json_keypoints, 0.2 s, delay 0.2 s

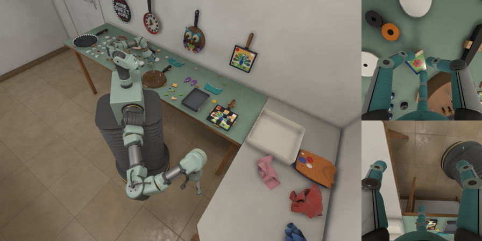R 311 -538 205, 0 0 -100, -31 95 0, 142, tips 0 -82 147, 71 41 147, -71 41 147. L 190 703 45, 28 0 -96, 96 -1 28, 33, tips 0 18 143, 26 -8 146, -26 -10 146. Base. Camera 160 -827 1128, 14 58 -80, 98 -17 5
{"right": {"points": [310.9, -538.0, 325.0, 336.2, -614.8, 204.9, 285.7, -460.8, 205.2], "thumb": [0.0, -81.8, 146.7], "index": [70.7, 40.8, 146.7], "middle": [-70.7, 40.8, 146.7]}, "left": {"points": [156.7, 703.1, 160.3, 215.5, 702.4, 52.3, 164.2, 703.1, 37.6], "thumb": [0.0, 18.3, 143.0], "index": [26.3, -8.3, 146.3], "middle": [-26.3, -10.2, 146.1]}, "base": [0.0, 0.0, 0.000]}

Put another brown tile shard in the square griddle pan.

{"right": {"points": [311.0, -538.5, 324.8, 336.2, -615.1, 204.6, 285.7, -461.1, 205.1], "index": [70.7, 40.8, 146.8], "middle": [-70.7, 40.8, 146.8]}, "left": {"points": [184.9, 659.1, 232.9, 235.4, 654.0, 122.5, 198.4, 657.6, 112.2], "thumb": [0.0, 18.6, 142.9], "index": [12.1, -6.4, 141.5], "middle": [-11.3, -7.2, 140.9]}, "base": [0.0, -0.1, 0.000]}
